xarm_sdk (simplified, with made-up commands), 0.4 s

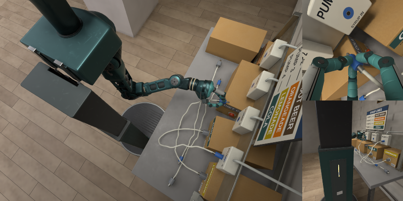R 242 -453 230, 8 -87 -49, -12 48 -87, 12, tips 0 -8 148, 14 8 150, -16 9 151. Base. Camera -120 -365 1028, 23 26 -94, 50 -86 -11
arm.set_servo_cartesian([241.6, -452.8, 229.8, -119.4, -3.8, -172.3])
arm.set_gripper_position(67)
arm.move_thumb(0.0, -8.2, 147.6)
arm.move_index(14.0, 8.1, 150.4)
arm.move_middle(-15.6, 9.0, 151.1)
base.move(0.0, 0.0, 0.0)

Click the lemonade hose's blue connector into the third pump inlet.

arm.set_servo_cartesian([191.4, -481.6, 255.5, -123.4, -4.9, -185.9])
arm.set_gripper_position(111)
arm.move_thumb(-1.0, -0.7, 143.6)
arm.move_index(-26.5, -6.9, 115.4)
arm.move_middle(26.4, -9.0, 111.6)
